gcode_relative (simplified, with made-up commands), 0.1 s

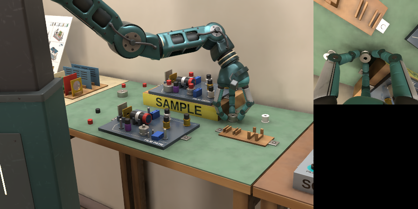R 295 -491 24, 0 0 -100, 51 86 0, 35, tips 0 -26 152, 22 13 153, -22 13 153. Base. Camera -840 -434 480, 93 14 -35, 13 -99 -6

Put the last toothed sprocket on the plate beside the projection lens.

G91 G1 X-0.4 Y0.0 Z-1.7 A0.0 B0.0 C0.0 S25.9
M100 (thumb) 0.0 1.7 0.0
M100 (index) -1.5 -0.9 0.0
M100 (middle) 1.5 -0.9 0.0
